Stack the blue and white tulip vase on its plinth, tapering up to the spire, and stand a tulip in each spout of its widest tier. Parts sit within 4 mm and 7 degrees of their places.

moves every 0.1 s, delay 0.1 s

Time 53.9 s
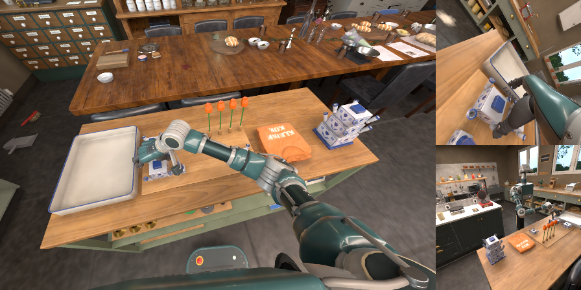C554 R436635327483594528404491472096t515488623i523605625m506606625r491540568l479539561e543608299

R499518499t500504501m500495500l500500499
R499524500t500506501i500503499m500499500r500500499
R499525500t500503500i500506498m500499500
R499522499t500505500i500503498m500495500
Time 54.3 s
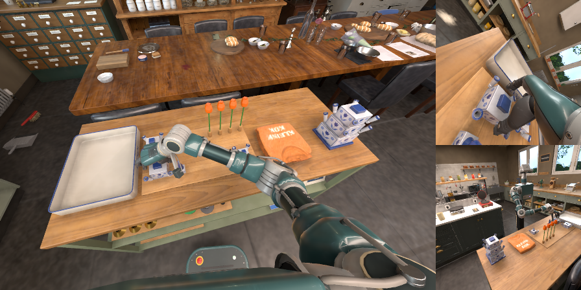C554 R436641327483594528404491472090t515493624i524596627m506601625r490540566l479539560e543610297

R499516499t500504500
Rt500505500i500507498m500495500
Rt500504500m500495500
Rt500504500m500495500
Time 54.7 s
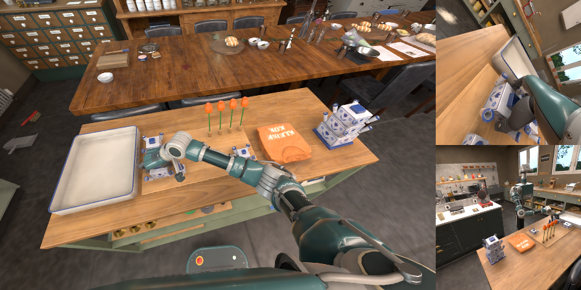C554 R436648327483594528404491473083t515500625i523598627m506596625r490540566l479539560e543612295

R499500499t500504500m500495500
Rt500504500m500495500
Rt500504500m500495500
Rt500499500m500495500
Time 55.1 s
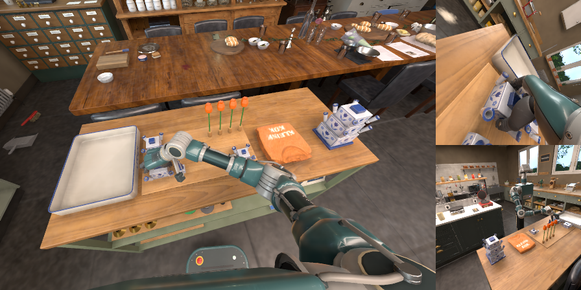C554 R436648327483594528404491473077t515504624i523604625m506589625r490540566l479539560e543612295

Rt500511500i500495501r500500499l500500499
Rt501524499i500488503m500490499r500500497l501500497
Rt502535495i499485503m500485497
Rt502533496i500490502r500500497l501501497
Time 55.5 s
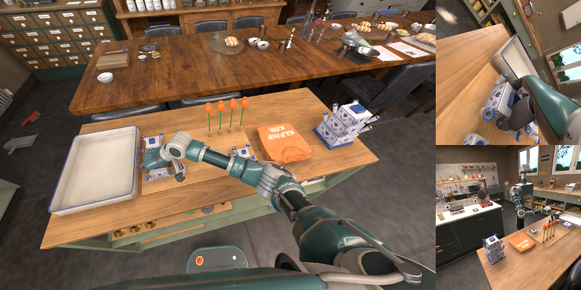C554 R436648327483594528404491473071t515505625i523597627m506587625r490540564l479539557e543612295

R500500499t502534495m500484497r500500497
Rl500500498
Rr500500497l500500498
hold
R500496499r500500497l500501498
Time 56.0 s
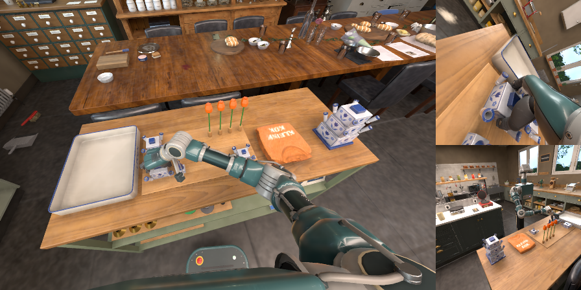C554 R436648327484594528404492473071t515506625i524596627m507587625r491540560l479539555e543612295

R499488499
R501475499
R505462499i499492501r499501499l500501498
R513453500
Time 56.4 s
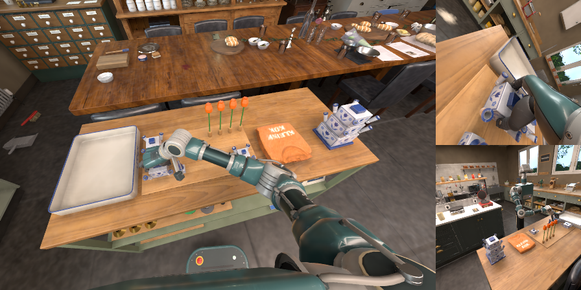C554 R436644327483594528404491473071t515506625i524596627m507587625r491540558l479540553e543611296

R521450501
R529452503500501500500t503534495r500501499
R537457505500505500500
R543464506499509499500
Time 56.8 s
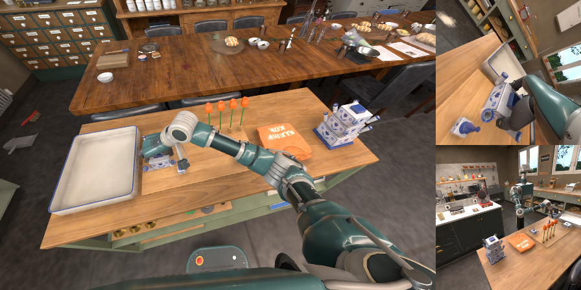C554 R446623328483594529404491474071t515505625i524596627m507587625r490541557l478541551e553603302

R547470506499512499500t502534495m499485498r500502499l500501500
R550475507500514500500
R552480509500515500500
R552483509500516499500
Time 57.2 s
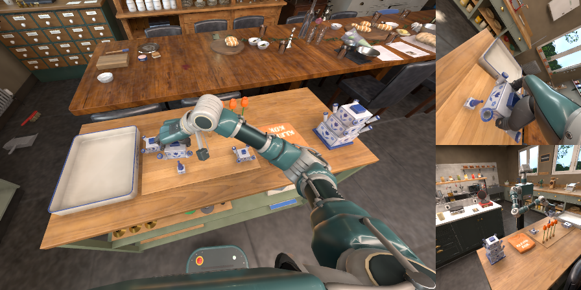C554 R466611331489594531401491491071t516505625i523596627m506586625r490543556l478542551e569600300

R552485509500517499500
R552486509500518500500
R553487510500518500500
R553488510500517499500
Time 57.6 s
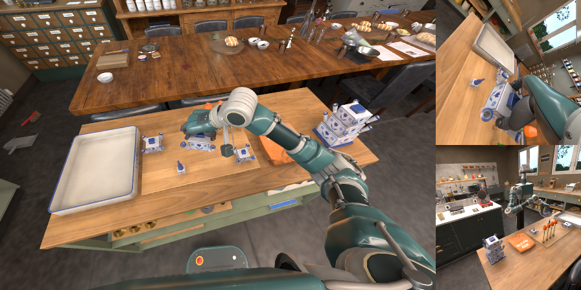C554 R489605336496594533402491515071t516505625i523596627m506586625r490543556l478542551e585596292

R553489511500516499500
R553490511500515500500
R554490511500515500500
R554490511500514499500
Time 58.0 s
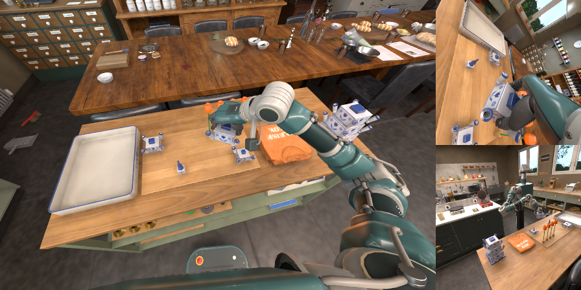C554 R511601341504595532408491537071t516505625i523596627m506586625r490543556l478542551e600590282

R553491512500514499500t501534495i500493501m500486498
R553492513500513500500
R553493513500512500500
R554494513501511499500
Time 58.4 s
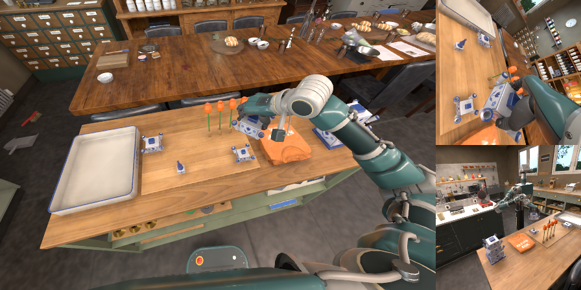C554 R531599346509595531415491553071t516505625i523596627m506587625r490543556l478542551e608584274

R553494513501511499500
R553494513500510499500
R553495514500510500500
R554495515500510500500
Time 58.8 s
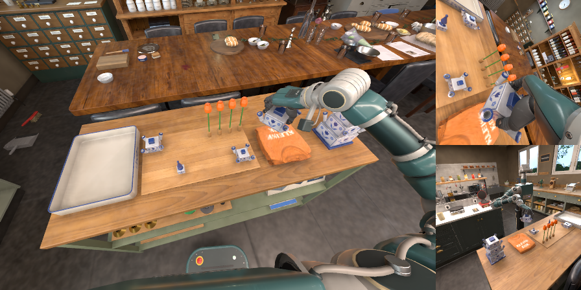C554 R557597353515595529426492566071t516505625i524596627m506587625r490543556l478542551e617573261

R554495514501510500500
R553495514501510499500
R553494513500510499500
R553494514500510500500
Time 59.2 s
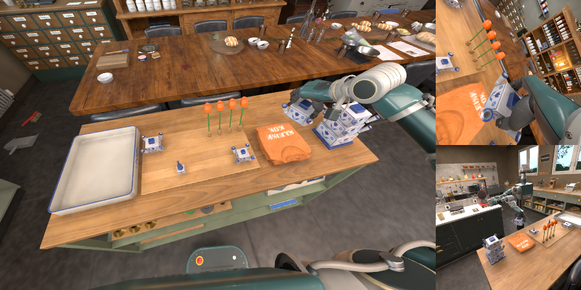C554 R580595360519594527436491576071t516505625i524596627m506587625r490543556l478542551e620567256

R553494514500510500500
R553495514500510499500
R553495513501510499500
R553495513501510499500
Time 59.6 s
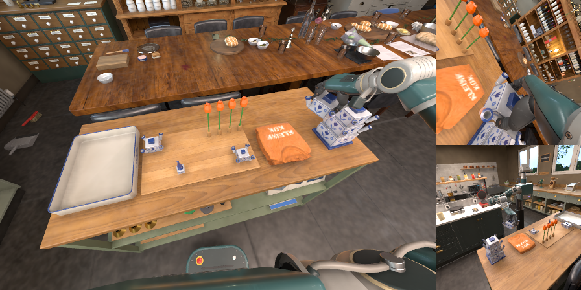C554 R603594366523595523447492585071t515505625i524596627m506587625r490543556l478542551e620567257

R554495513501509500500
R553495514500509500500
R553495514500510500500t500534495i499494501
R551497514500510499500
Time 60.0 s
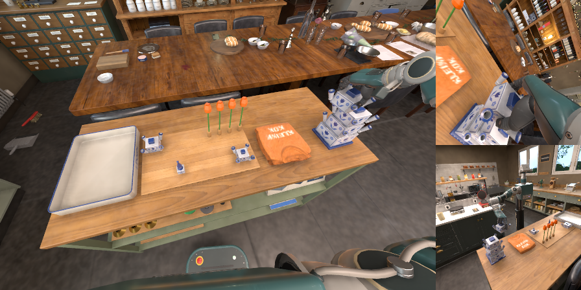C554 R626593372525595520459491591071t515505625i524596627m506587625r490543556l478542551e617570264

R549500512500509499500
R538506509500507499500
R520512504501504499500
R505514501
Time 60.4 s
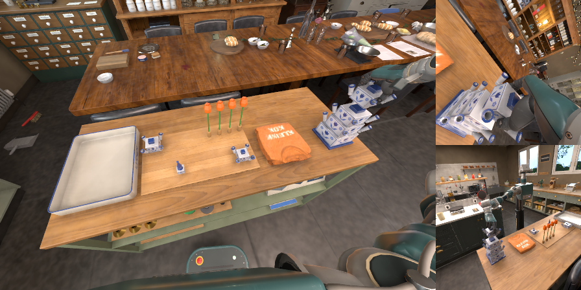C554 R643594377527595517469492595071t514505625i523596627m506587625r490543556l478542551e613570272

hold
hold
R498498498
hold
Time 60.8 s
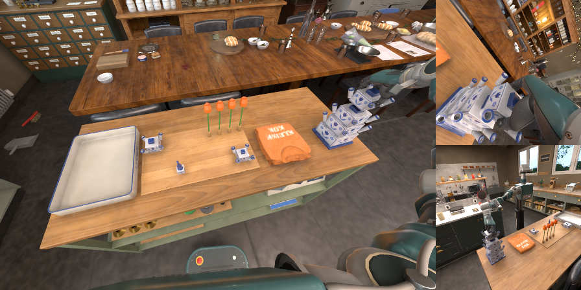C554 R645598378528594517470491595071t514505625i523596627m506587625r490543556l478542551e613571272

R498500498500501500500
R497504499499502500500
R497508499498502500500
R497511499t503534495i500495501
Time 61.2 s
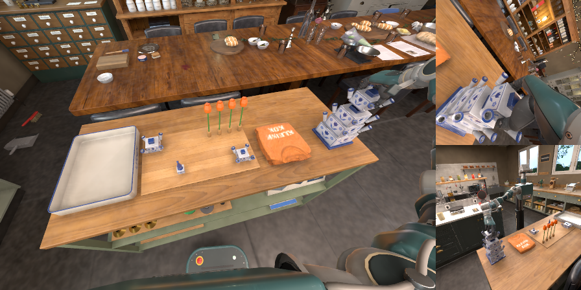C554 R645599378528595516472492596071t514505625i523596627m506587625r490543556l478542551e613572272

R498511499499501499500
R498509499
R498507499500500500500t501519499i500497501m500492499
R498505498t499502500i500499500m500499500
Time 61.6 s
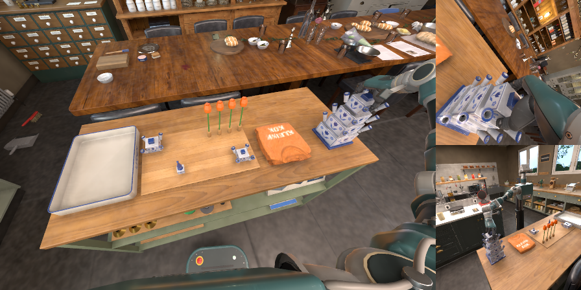C554 R645604378529595514473494596071t515506625i523596627m506587626r490543556l478542551e612574272

R498503498t499499500i500501500m500501500
Rt499498500i500502500m500501500
Rt500498500m500501500
Rt500498500m500502500
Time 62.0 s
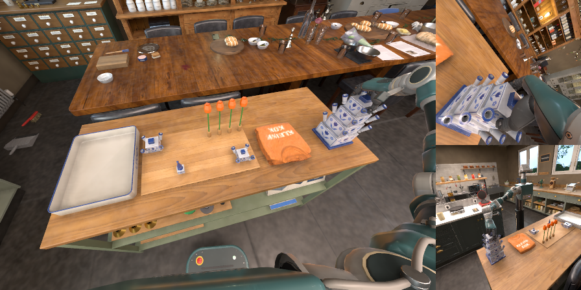C554 R645606378528595514473494596076t514503625i523598627m506589626r490543556l478542551e612574272

Rt500491500i500503499m500509500r500499502l500499501
R499499498t500492500i500507498r500498506l501498505
Rt500496500i501510497r500499504l500499503
R499498498r500497504l501498505
